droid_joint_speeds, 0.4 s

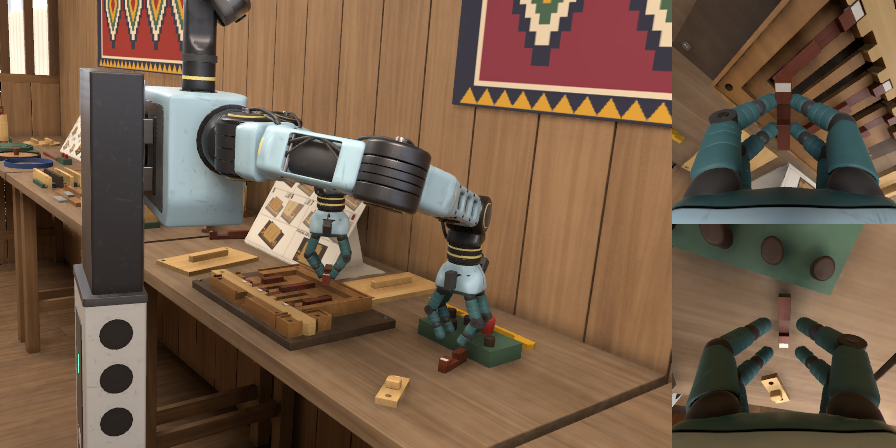R joints 90 67 -107 104 -95 73 -81, 451 -325 866, 0 0 -100, 47 -88 0, 25, tips 19 -21 131, 19 21 131, -19 21 131, -19 -21 131. L joints 84 22 -98 115 -100 83 -115, 342 7 892, 0 -1 -100, -87 48 -1, 9, tips 19 12 130, 19 -13 130, -19 -13 131, -19 12 131. Torso joints 698. Base. Camera -260 -1290 1313, 42 88 -22, 91 -42 6

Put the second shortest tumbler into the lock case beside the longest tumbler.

[0.00, 0.00, 0.00, 0.00, 0.00, 0.00, 0.00, 0.78, 0.000, 0.000, 0.000, 0.000, 0.000, 0.000, 0.000, 0.000, 0.000, 0.000, 0.000, 0.000, 0.05, 0.06, -0.15, 0.51, -0.11, -0.02, -0.92, 1.00, 0.000, 0.000, 0.000, 0.000, 0.000, 0.000, 0.000, 0.000, 0.000, 0.000, 0.000, 0.000, 0.000, 0.000, 0.000, 0.000]
